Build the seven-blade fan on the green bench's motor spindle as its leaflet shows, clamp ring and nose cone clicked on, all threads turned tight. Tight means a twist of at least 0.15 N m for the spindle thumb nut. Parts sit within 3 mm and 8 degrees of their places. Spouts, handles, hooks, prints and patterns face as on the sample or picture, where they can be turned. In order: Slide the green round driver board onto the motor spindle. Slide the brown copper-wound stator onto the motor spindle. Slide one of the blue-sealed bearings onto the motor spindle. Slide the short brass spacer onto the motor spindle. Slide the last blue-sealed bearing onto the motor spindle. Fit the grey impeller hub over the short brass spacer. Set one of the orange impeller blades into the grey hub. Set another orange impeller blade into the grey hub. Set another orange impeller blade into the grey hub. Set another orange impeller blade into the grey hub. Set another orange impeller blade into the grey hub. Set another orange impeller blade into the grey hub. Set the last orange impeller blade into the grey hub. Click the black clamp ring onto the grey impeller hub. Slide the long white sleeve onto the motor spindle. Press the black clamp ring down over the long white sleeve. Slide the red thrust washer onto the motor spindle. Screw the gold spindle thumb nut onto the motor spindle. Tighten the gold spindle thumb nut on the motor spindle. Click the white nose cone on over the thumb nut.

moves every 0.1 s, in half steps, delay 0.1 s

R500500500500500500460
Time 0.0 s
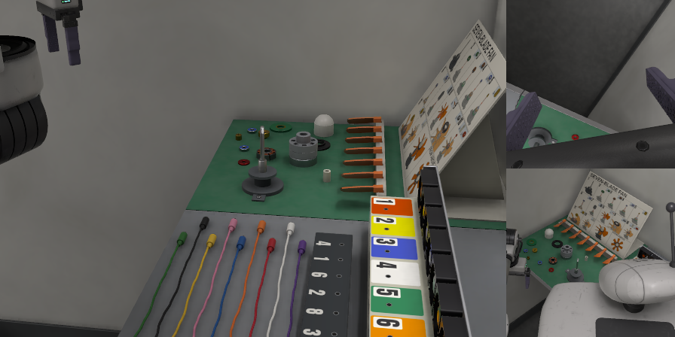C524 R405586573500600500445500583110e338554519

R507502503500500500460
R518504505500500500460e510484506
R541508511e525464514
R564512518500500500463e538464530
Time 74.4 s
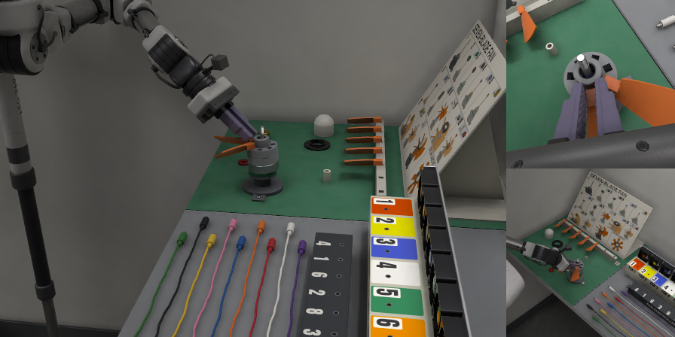C524 R496625562570565470460500408011e415573659

hold
hold
R503516499
R503506499503498508500
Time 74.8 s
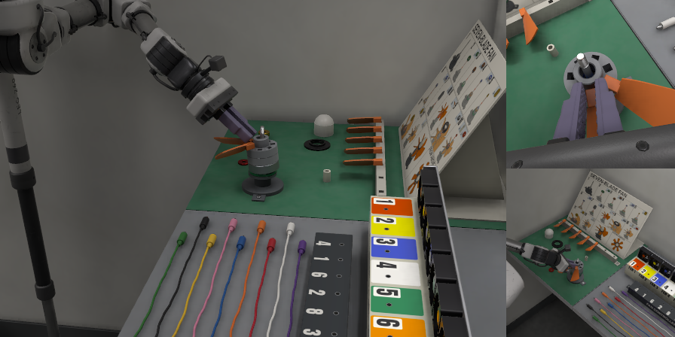C524 R496625562571564470460501408011e414574659

R503502499503494508500
R503498499502488505500
R501498496502478505500
R500498494502470505500
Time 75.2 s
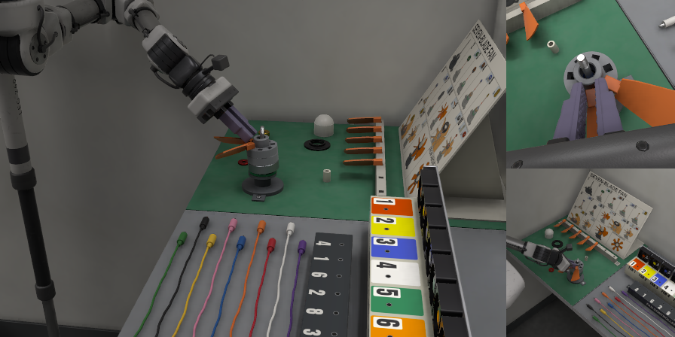C524 R496625562570567475466501406011e419572657

R499498491502464507500
R501498492500460506500
R501498492500460504500
R500500494501460503500
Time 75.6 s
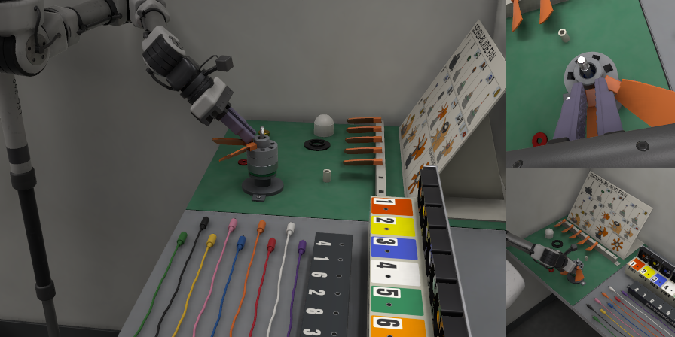C524 R496624560570571494491500400011e433572649

R500500494500460500500
R500500494500458500500
R501500492500458500500
R501500492502460501500
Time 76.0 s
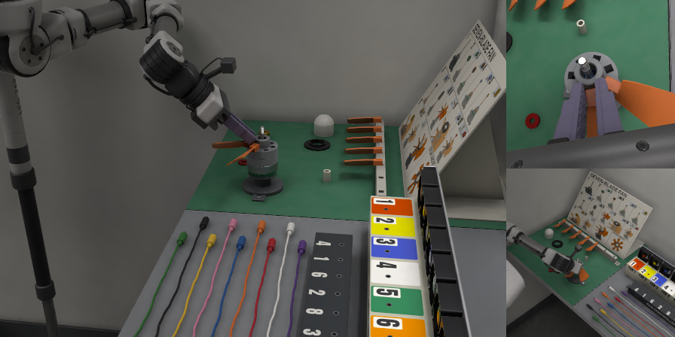C524 R496625559569571514519501402011e446574638

R501500492502462501500e553490441
R502500494500466500500e541476449
R501500496500476500500e527470463
R501500498500484500510e516474474
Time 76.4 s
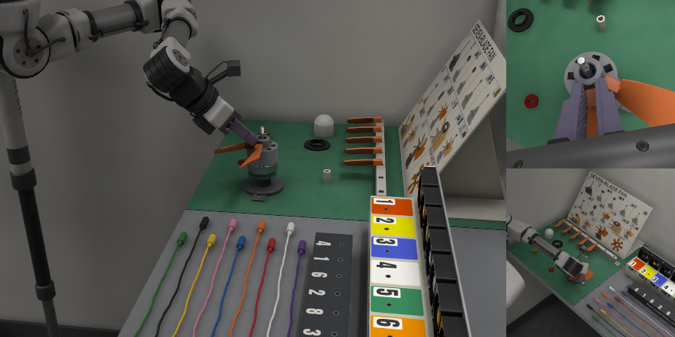C524 R497625558563571531543501410011e454570628

R500500500500492500503
R501498498
R500488500e497484501
R502474501e494462498
